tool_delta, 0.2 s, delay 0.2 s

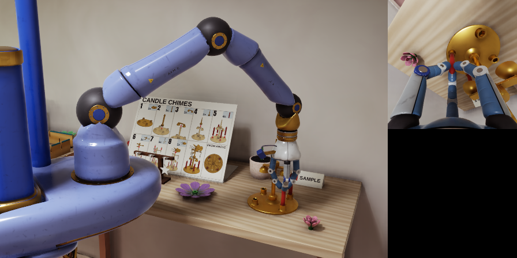R 281 507 1193, 1 100 0, 9 0 100, 8, tips 0 -12 146, 10 5 146, -10 6 146. Base. Camera 598, 0 27 96, 100 -1 0

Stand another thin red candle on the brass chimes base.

R500500506500500500492t500507497i492494495m510494494
